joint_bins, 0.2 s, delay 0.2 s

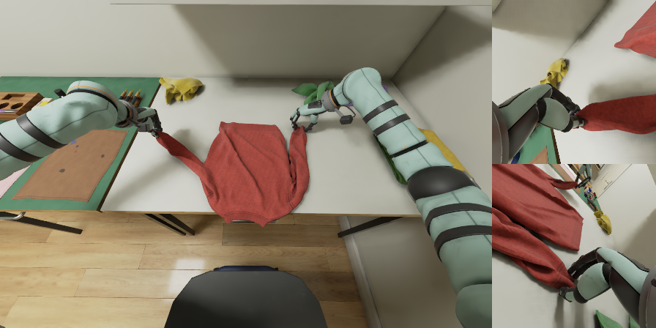R joints 66 45 -28 72 111 -92 -18, 643 -196 795, 0 1 -100, 35 94 0, 26, tips 13 19 104, 18 58 106, 4 57 105. L joints 59 74 -39 111 79 -80 68, 586 282 832, 0 0 -100, -100 9 0, 0, tips 12 -30 105, 18 -43 106, 3 -40 105. Torso joints 132. Base. Head 0 41. Camera 220 1 1222, 53 0 -85, 0 -100 0

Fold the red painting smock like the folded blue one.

128 128 128 127 128 128 127 38 128 130 128 128 125 127 128 126 128 128 128 128 128 128 128 128 0 128 128 128 128 128 128 128 128 128 128 128 128 128 128 128
